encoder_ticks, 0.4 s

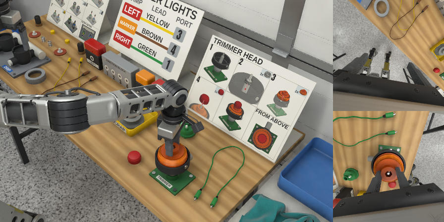R joints 34 112 -60 72 -65 74 -118, 216 -691 144, 0 0 -100, -99 17 0, 39. L joints 111 1 -84 78 109 -100 79, 398 -66 296, 0 0 -100, 0 -100 0, 110. Torso joints 425. Camera -535 -872 981, 72 19 -67, 26 -97 0
2434,3320,1369,2869,1311,2892,707,39,3311,2060,1090,2930,3294,909,2951,110,425

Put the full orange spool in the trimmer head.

2434,3311,1355,2868,1312,2877,705,29,3311,2060,1090,2930,3294,909,2951,110,425
